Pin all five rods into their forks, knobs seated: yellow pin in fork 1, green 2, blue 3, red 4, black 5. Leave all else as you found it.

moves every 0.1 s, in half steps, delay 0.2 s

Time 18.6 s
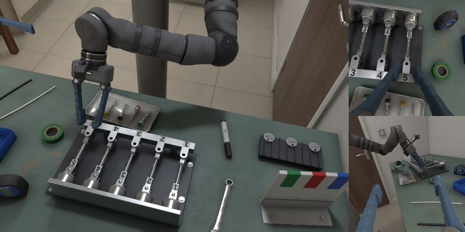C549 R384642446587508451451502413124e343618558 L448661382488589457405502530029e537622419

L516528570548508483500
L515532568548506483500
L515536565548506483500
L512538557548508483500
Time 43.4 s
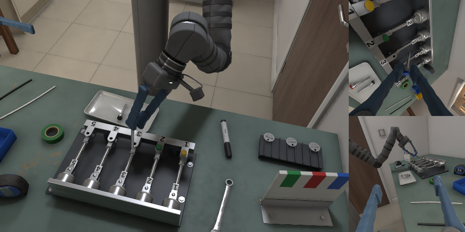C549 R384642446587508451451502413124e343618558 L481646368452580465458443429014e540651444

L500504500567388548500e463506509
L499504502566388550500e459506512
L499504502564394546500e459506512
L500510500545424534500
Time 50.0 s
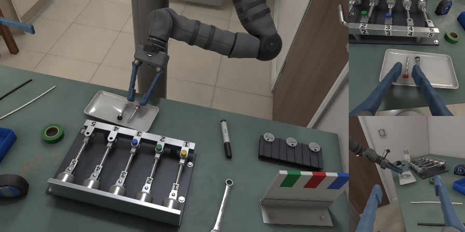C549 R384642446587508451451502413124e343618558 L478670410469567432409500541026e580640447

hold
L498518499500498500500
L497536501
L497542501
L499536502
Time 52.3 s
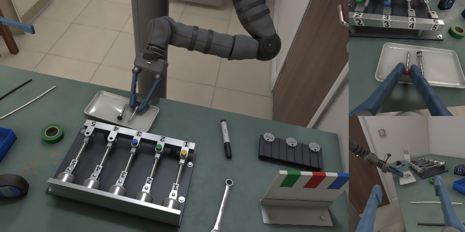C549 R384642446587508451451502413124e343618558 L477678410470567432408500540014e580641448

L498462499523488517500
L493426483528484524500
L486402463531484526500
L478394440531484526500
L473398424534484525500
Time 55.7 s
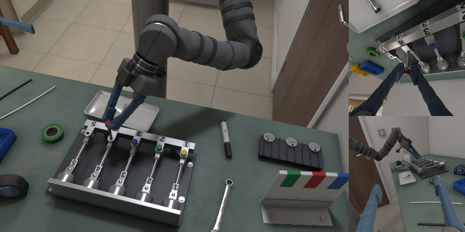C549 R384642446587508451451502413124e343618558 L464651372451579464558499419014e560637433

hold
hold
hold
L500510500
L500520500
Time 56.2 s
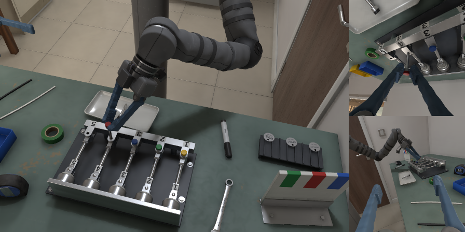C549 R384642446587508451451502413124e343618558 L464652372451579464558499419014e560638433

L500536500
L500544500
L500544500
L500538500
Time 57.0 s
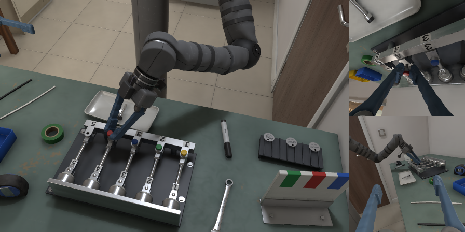C549 R384642446587508451451502413124e343618558 L464662372451579464558499419014e561642438

hold
hold
hold
hold
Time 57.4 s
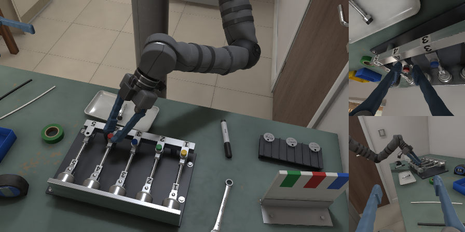C549 R384642446587508451451502413124e343618558 L464663372451579464558499419025e561642438

hold
L499470502
L499442502495506497500e495480479
L500438500476536485500e504472472
L501462498456570467500e511470476
L501484498441596454500
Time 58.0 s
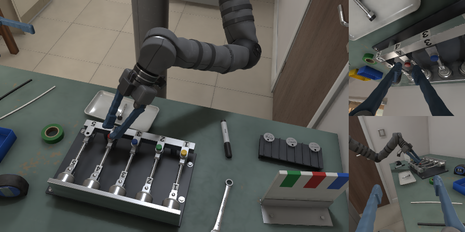C549 R384642446587508451451502413124e343618558 L464656372451579463553494416025e561639435

L498492499434606450500
L500496500432610449500
L500496500432610449500
L502496501432612449500e518474487
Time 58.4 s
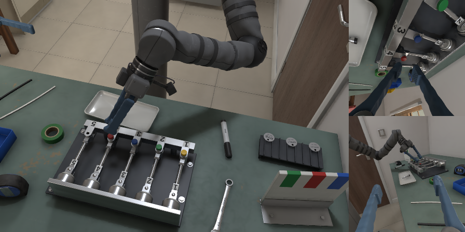C549 R384642446587508451451502413124e343618558 L464654372451579463494455411025e564634432

L500494500432612449500e516476488
L500496500430612448500e516476488
L501496503436606449500e512474486
L500502525462584457500
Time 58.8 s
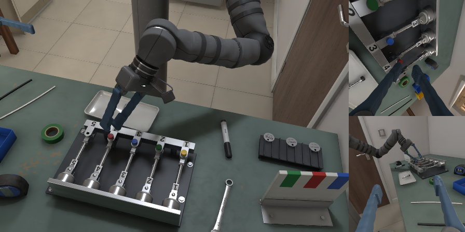C549 R384642446587508451451502413124e343618558 L464653372451579463432439459025e567629429

L501508548493558462500
L500518566515538465500
L501522573525528466500
L501528573528524465500
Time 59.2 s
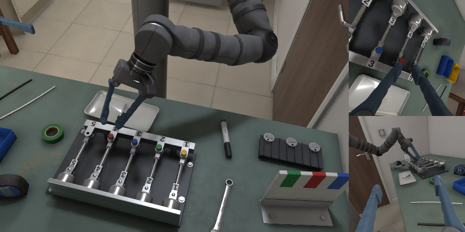C549 R384642446587508451451502413124e343618558 L464654378457586472411455499025e566624425

L502532572529522463500
L502540567529524463500
L502544563529524463500
L503552557528524465500
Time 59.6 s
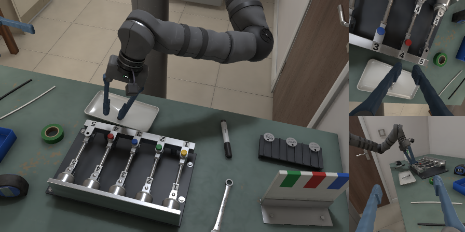C549 R384642446587508451451502413124e343618558 L464659390473596492404473506025e559619420

L504556548528522465500
L505554537528522465500
L503546524525522466500
L502528513518516476500
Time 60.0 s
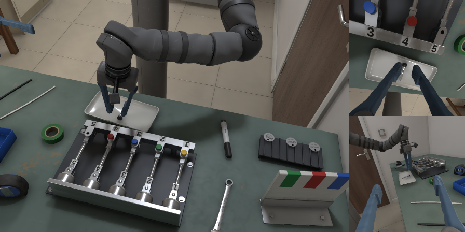C549 R384642446587508451451502413124e343618558 L465668399493599510402491517025e548616416

L502514505
hold
hold
hold
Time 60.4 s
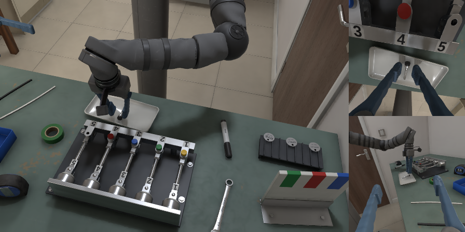C549 R384642446587508451451502413124e343618558 L465672400505598518403500524025e541614415

L499518502
L499536502500498500500
L499542502
L497536501
L499524502
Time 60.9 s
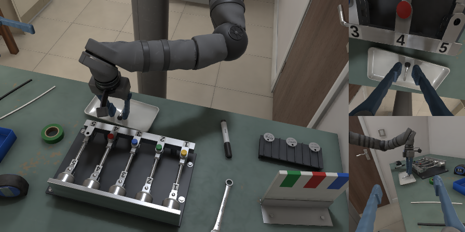C549 R384642446587508451451502413124e343618558 L465676401505598518403500523025e541617416

L500516500
L500508500
hold
hold
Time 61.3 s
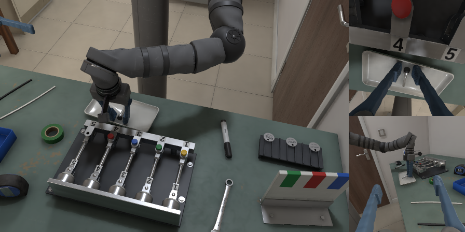C549 R384642446587508451451502413124e343618558 L465679401504598518403500523025e541619417

L500504500500500500490
L500504500500500500490
L500504500500500500490
hold
L500502500500500500485
hold
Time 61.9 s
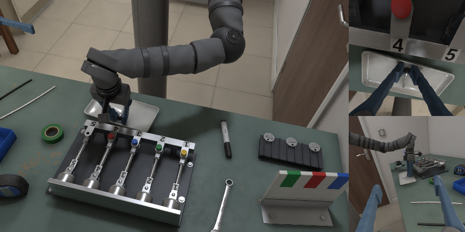C549 R384642446587508451451502413124e343618558 L465680401504598518403500523016e541619417

hold
hold
hold
L502502501
hold
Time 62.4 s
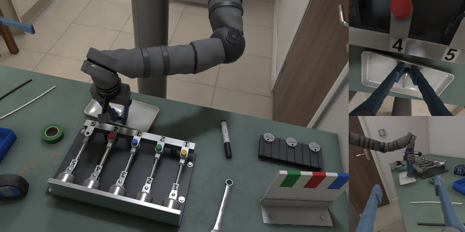C549 R384642446587508451451502413124e343618558 L465680401504598518403500523014e541619417

hold
L501484498486500504500e514504503
L500464496471500507500
L496448491460500510500
L493444487456500510500
L489446483456502510500
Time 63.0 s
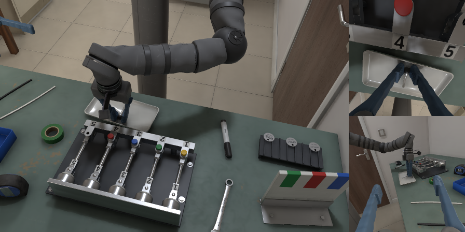C549 R384642446587508451451502413124e343618558 L465677400502600508403500523014e545619417

L487446482456502510500
L486448479456500510500
L485448478456500510500
L484450475456500510500
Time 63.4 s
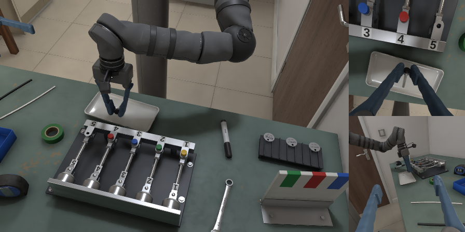C549 R384642446587508451451502413124e343618558 L463667397496598482403500523014e548617417

L481450472455502512500e502508505
L480452471455500512500
L478454470455500512500
L477454467455500512500
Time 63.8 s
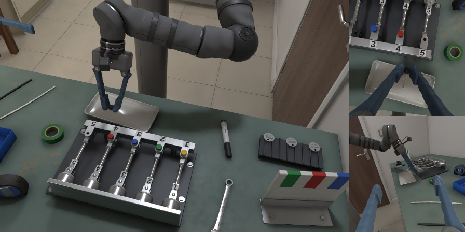C549 R384642446587508451451502413124e343618558 L460659393490590457403500524014e549617417

L475456466453500511500
L474458463453500511500
L473460462453500511500
L471464461455502512500
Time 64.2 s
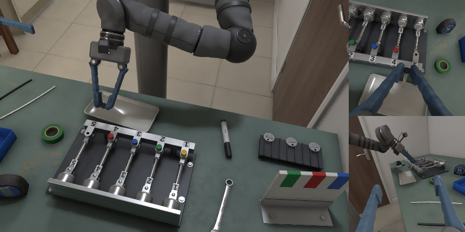C549 R384642446587508451451502413124e343618558 L456651387484575436403500523014e547619418

L471466461456502510500
L469472460456502510500
L470476459453502511500
L473488462453500511500
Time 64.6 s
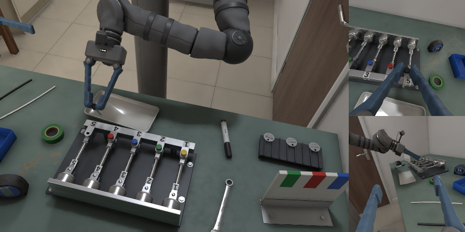C549 R384642446587508451451502413124e343618558 L451645381480555419403500524014e546620418

L478496470456502510500
L485508482468502508500
L493514492
L498514499
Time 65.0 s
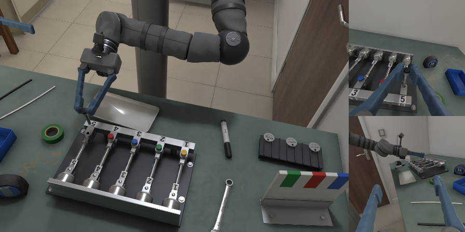C549 R384642446587508451451502413124e343618558 L447643375477531407403501524014e544622419

hold
hold
hold
hold
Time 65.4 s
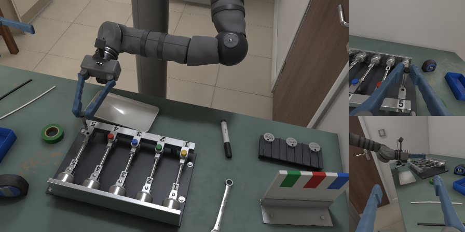C549 R384642446587508451451502413124e343618558 L446645374476526406403500525014e544622419

L500512500
L500522500497500501500
L499528502
L500522500
L500514500
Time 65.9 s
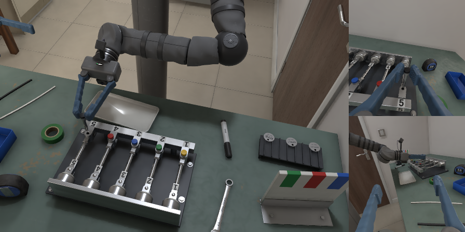C549 R384642446587508451451502413124e343618558 L446648374476525406403500525014e544624420

hold
hold
hold
hold
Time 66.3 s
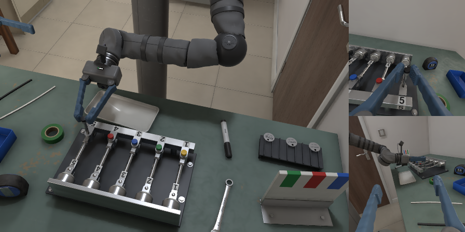C549 R384642446587508451451502413124e343618558 L446650374476524406403500525014e544624420

L500510500
L500520500
L500536500
L500544500
L500548500
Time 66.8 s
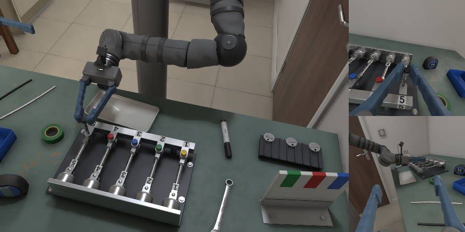C549 R384642446587508451451502413124e343618558 L446652374476525406403500525014e543625421

L502544501
L500532500
L500522500500500500511e496502500
hold
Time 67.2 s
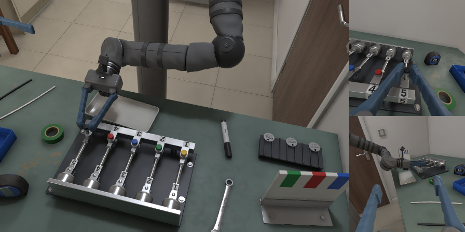C549 R384642446587508451451502413124e343618558 L447660374476524406403500525014e543628422

hold
hold
hold
hold
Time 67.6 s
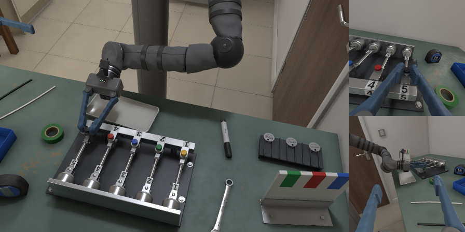C549 R384642446587508451451502413124e343618558 L446662374476524406403500525017e542627422

hold
hold
L500476500500500500540
L501452503503500499540
L505426521515500497540
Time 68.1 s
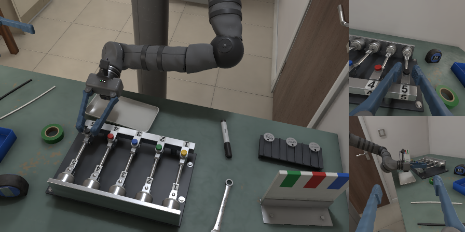C549 R384642446587508451451502413124e343618558 L447661374476525406403500525041e542627422

L510414540529500493540e511480488
L516414566540500490540e503492495
L520424579541500488540e491508504
L516450566530500491540
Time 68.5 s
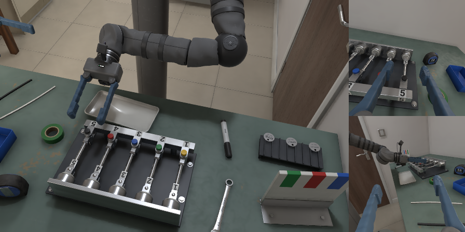C549 R384642446587508451451502413124e343618558 L448648380477537410403500524069e544624420

L509474537516500495533
hold
hold
L499502502
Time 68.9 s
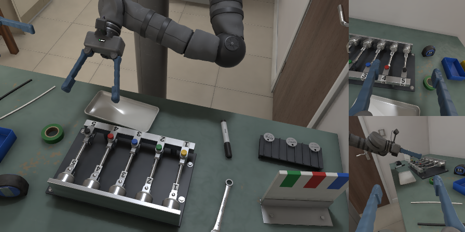C549 R384642446587508451451502413124e343618558 L450641388478550416403500525124e543626421

hold
hold
hold
hold
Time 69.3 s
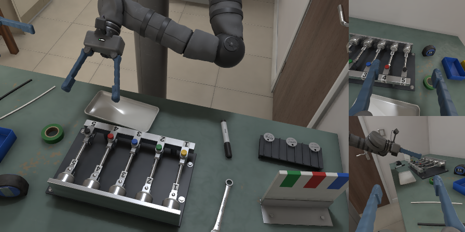C549 R384642446587508451451502413124e343618558 L450641388479550416403500525124e543626421

hold
hold
hold
hold
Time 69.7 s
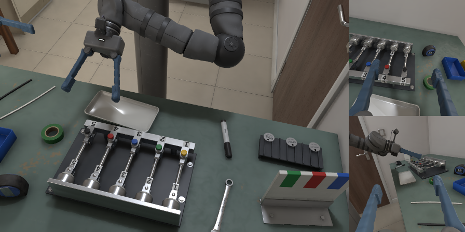C549 R384642446587508451451502413124e343618558 L450641388479550416403500525124e543626421

hold
hold
hold
hold
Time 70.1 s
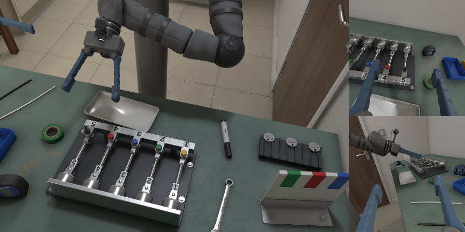C549 R384642446587508451451502413124e343618558 L450641388479550416403500525124e543626421

done
